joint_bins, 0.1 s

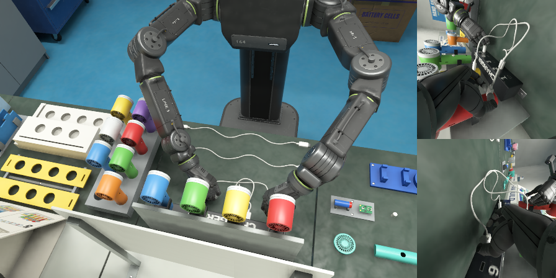R joints 103 20 -137 71 4 11 54, 686 -74 821, 64 -1 -76, 1 100 -1, 13, tips 14 21 91, 14 57 92, 6 36 62, -8 34 55, -18 32 49. L joints 95 26 -101 52 120 -45 -89, 731 140 913, 61 10 -79, 0 99 13, 4, tips 18 -26 91, 15 -46 92, 6 -38 53, -8 -37 47, -19 -35 43. Torso joints 607. Base. Camera 1002 109 1701, -51 -21 -83, -24 97 -10

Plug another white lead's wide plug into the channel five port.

127 128 128 126 128 129 128 28 128 132 128 128 124 128 128 128 128 128 128 128 128 128 128 128 128 128 128 128 128 128 0 128 128 128 128 128 128 128 128 128 128 128 128 128 128 128 128 128 128 128
